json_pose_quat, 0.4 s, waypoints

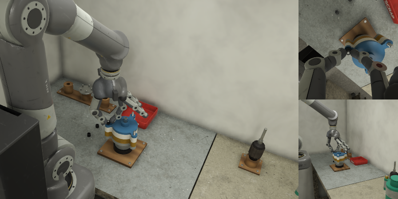R 370 -5 152, 0 0 -100, 74 -68 0, 9, tips 0 -17 176, 30 126 155, 0 15 179, -30 126 156. Camera -376 -415 853, 77 28 -58, 41 -90 11
{"arm": {"position": [0.370, -0.005, 0.152], "rotation": [0.000, 0.916, 0.402, -0.001], "gripper": 0.009, "thumb": [0.000, -0.017, 0.176], "index": [0.030, 0.126, 0.155], "middle": [0.000, 0.015, 0.179], "ring": [-0.030, 0.126, 0.156]}}

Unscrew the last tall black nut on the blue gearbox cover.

{"arm": {"position": [0.370, -0.005, 0.151], "rotation": [0.001, 0.689, 0.725, 0.000], "gripper": 0.000, "thumb": [0.000, -0.008, 0.175], "middle": [0.000, 0.002, 0.175]}}
